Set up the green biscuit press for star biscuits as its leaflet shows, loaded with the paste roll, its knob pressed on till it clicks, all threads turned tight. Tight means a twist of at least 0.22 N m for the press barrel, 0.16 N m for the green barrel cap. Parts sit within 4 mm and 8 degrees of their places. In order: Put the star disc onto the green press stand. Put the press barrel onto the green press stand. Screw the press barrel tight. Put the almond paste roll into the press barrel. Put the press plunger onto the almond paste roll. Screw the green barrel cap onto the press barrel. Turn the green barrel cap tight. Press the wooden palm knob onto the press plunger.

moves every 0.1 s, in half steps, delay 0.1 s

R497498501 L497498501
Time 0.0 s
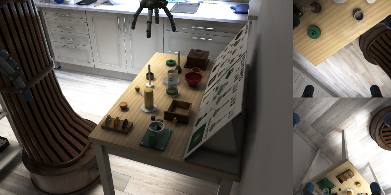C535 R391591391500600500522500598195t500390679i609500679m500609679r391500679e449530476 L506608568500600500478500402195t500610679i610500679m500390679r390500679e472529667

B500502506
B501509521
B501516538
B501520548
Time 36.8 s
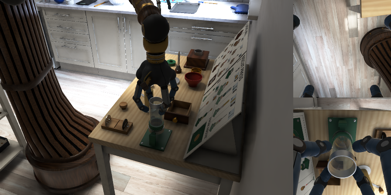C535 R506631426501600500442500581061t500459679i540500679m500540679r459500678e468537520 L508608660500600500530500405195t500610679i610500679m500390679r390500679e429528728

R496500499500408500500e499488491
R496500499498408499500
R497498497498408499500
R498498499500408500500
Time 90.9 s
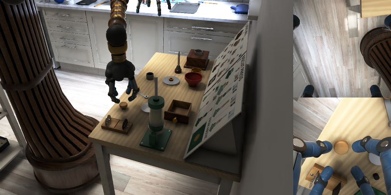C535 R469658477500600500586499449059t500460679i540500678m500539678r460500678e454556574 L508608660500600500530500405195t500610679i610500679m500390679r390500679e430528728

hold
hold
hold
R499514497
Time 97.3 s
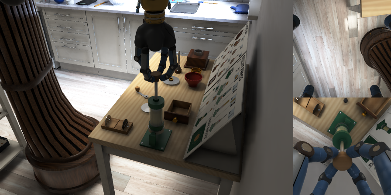C535 R506600426501600500586499449030t500476676i525500676m500525677r475500676e466530521 L508608660500600500530500405195t500610679i610500679m500390679r390500679e430529727

R498512499
R499496497
R496480499
R494468500
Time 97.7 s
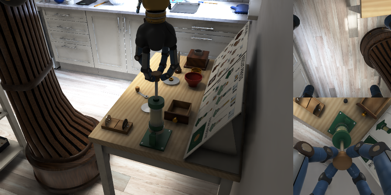C535 R507598426500600501586501449030t500476677i525499677m500525677r475500676e466528522 L509608659500600500530500405195t500610679i610500679m500390679r390500679e430529728

R493464502
R496476501
hold
hold
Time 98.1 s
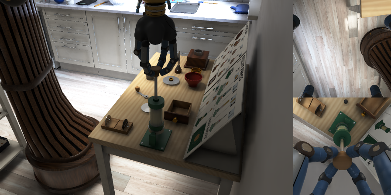C535 R506595426500600501586500449030t500476677i525499677m500525677r475500676e466526522 L508608660500600500530500405195t500610679i610500679m500390679r390500679e429528728

hold
R496502501
R496514501
R497522501
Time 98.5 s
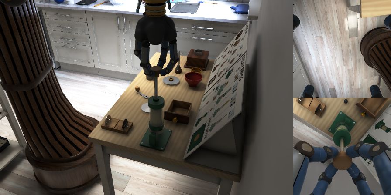C535 R506596426500600501586500449030t500476677i525499677m501525677r475500676e466527522 L508608660500600500530500405195t500610679i610500679m500390679r390500679e429528728

R498524499t500520488i471501482m500471482r528500483
R499514497502500501500t500507496i489500495m500489495r510500495
Rt500499500i501500500m500501500r499500500
Rt500499500i501500500
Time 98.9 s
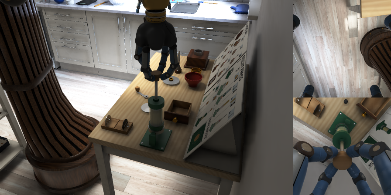C535 R506599426500600501586501449032t500474677i526499678m500526678r474500677e466529522 L508608660500600500530500405195t500610679i610500679m500390679r390500679e429528728

Rt500499500i501500500m500501500r499500500
R496500501t500498499i501500499m500501499r499500499
Rt500494500i506500500m500506500r494500500
Rt500489501i512501501m500512501r487500501
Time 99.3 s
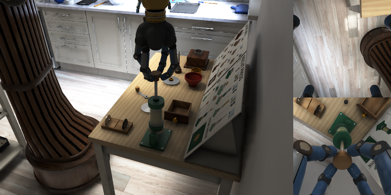C535 R506599426500600501586501449038t500471677i529499677m500529677r471500677e466529522 L508608660500600500530500405195t500610679i610500679m500390679r390500679e429528728

hold
Rt500494501r493500501
Rt500497501r498500501
hold
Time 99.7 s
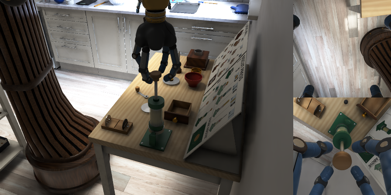C535 R506599426500600501586501449060t500461679i539500679m500540679r460500679e466529522 L508608660500600500530500405195t500610679i610500679m500390679r390500679e429528728

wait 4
R498494499t500497500i503500500m500502500r497500500
R496474499t500491500i508500500m500508500r492500500
R493452502t500487500i514500500m500513500r486500500
R471442514t500488500i512500500m500512500r488500500
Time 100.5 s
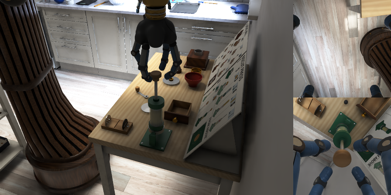C535 R506594427500600501586501449075t500452679i547500679m500547679r453500679e466526522 L508608660500600500530500405195t500610679i610500679m500390679r390500679e429528728

R444442531i508500500
R428452542
R423460545
R426470544
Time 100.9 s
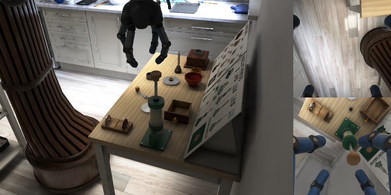C535 R492583435501600501586500449089t500445679i554500679m500554679r446500679e463518534 L508608660500600500530500405195t500610679i610500679m500390679r390500679e429528728

R432480537
R447496528
R466508516
R481508507
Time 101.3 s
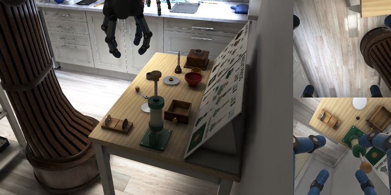C535 R481581442501600501586500449089t500445679i555500679m500554679r446500679e461516543 L508608660500600500530500405195t500610679i610500679m500390679r390500679e429529728

hold
R497500497
hold
hold
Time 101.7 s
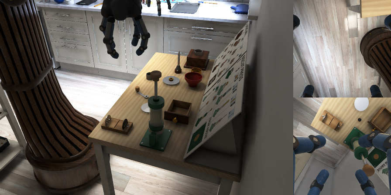C535 R481582442500600501586501449089t500445679i555500679m500554679r446500679e461516543 L508608660500600500530500405195t500610679i610500679m500390679r390500679e429529728

hold
hold
hold
hold
